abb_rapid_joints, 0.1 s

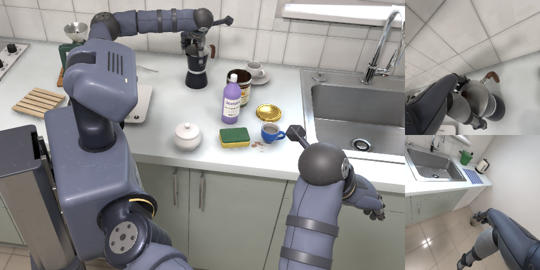R joints 119 71 -74 113 -89 98 -139, 448 -330 309, 0 0 -100, 100 0 0, 96, tips 15 -12 123, 21 106 124, 4 106 125, -13 107 122, -28 104 102. L joints 124 71 -121 90 64 -98 99, 502 564 132, 1 0 -100, -7 -100 0, 83, tips 16 4 125, 21 -98 125, 3 -91 125, -12 -89 121, -26 -87 110. Torso joints 666. Base. Camera 4 -655 948, 30 67 -68, 93 -37 3
T_ROB_R: MoveAbsJ [118.9,71.0,-74.4,112.7,-89.4,98.3,-138.6], vmax, fine, tool0;
T_ROB_R: g_MoveTo 96.0;
T_ROB_R: Set_thumb [14.9,-12.0,123.1];
T_ROB_R: Set_index [21.1,105.6,124.2];
T_ROB_R: Set_middle [3.9,106.3,125.3];
T_ROB_R: Set_ring [-12.6,106.7,121.6];
T_ROB_R: Set_little [-28.1,104.4,102.2];
T_ROB_L: MoveAbsJ [123.7,71.3,-120.8,90.5,64.0,-98.2,99.3], vmax, fine, tool0;
T_ROB_L: g_MoveTo 83.3;
T_ROB_L: Set_thumb [16.1,3.8,125.1];
T_ROB_L: Set_index [20.5,-97.7,125.3];
T_ROB_L: Set_middle [3.2,-91.3,125.1];
T_ROB_L: Set_ring [-12.0,-88.5,121.3];
T_ROB_L: Set_little [-26.4,-86.9,109.8];
Set_torso [665.8];
Set_base [0.0,0.0,0.0];

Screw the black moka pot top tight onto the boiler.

T_ROB_R: MoveAbsJ [118.8,70.7,-74.5,112.5,-89.5,98.3,-138.5], vmax, fine, tool0;
T_ROB_L: MoveAbsJ [125.9,79.7,-120.0,96.3,61.0,-85.6,76.0], vmax, fine, tool0;
T_ROB_L: g_MoveTo 68.4;
T_ROB_L: Set_thumb [14.9,-28.2,127.1];
T_ROB_L: Set_index [20.2,-77.7,127.4];
T_ROB_L: Set_middle [5.0,-76.4,124.1];
T_ROB_L: Set_ring [-12.1,-89.2,121.3];
T_ROB_L: Set_little [-27.2,-90.4,108.4];
Set_base [0.1,0.0,0.0];
